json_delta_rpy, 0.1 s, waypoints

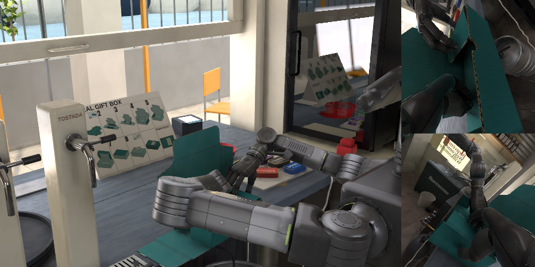R 550 -86 65, -1 35 -94, -12 93 34, 62, tips 15 11 124, 21 90 125, 4 88 125, -13 84 122, -27 83 111. L 571 91 23, 40 30 -86, -55 83 4, 0, tips 13 -40 125, 22 -53 125, 5 -52 125, -10 -43 56, -22 -41 51. Base. Camera -378 930 729, 70 -64 -31, -68 -73 -2

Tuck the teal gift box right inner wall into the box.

{"right": {"position": {"x": -0.5, "y": 1.3, "z": -1.4}, "rotation": {"roll": -2.0, "pitch": -0.5, "yaw": 0.0}, "grip": 0.61, "thumb": {"thumb_x": 0.0, "thumb_y": 3.8, "thumb_z": 0.0}, "index": {"index_x": -0.1, "index_y": 0.2, "index_z": -0.1}, "middle": {"middle_x": 0.1, "middle_y": -0.6, "middle_z": 0.1}, "ring": {"ring_x": 0.0, "ring_y": -4.9, "ring_z": 0.0}, "little": {"little_x": -0.9, "little_y": 2.3, "little_z": -1.7}}, "left": {"position": {"x": 0.4, "y": 0.0, "z": -1.1}, "rotation": {"roll": -0.1, "pitch": 0.1, "yaw": 0.0}, "thumb": {"thumb_x": 3.1, "thumb_y": -29.0, "thumb_z": -13.1}, "index": {"index_x": -1.3, "index_y": 11.3, "index_z": -5.0}, "middle": {"middle_x": -0.5, "middle_y": 13.9, "middle_z": -8.0}, "ring": {"ring_x": -0.1, "ring_y": -0.2, "ring_z": -0.1}, "little": {"little_x": 0.8, "little_y": 1.1, "little_z": 0.9}}, "base": {"forward": 0.0, "left": 0.2, "turn_left": 0.0}}
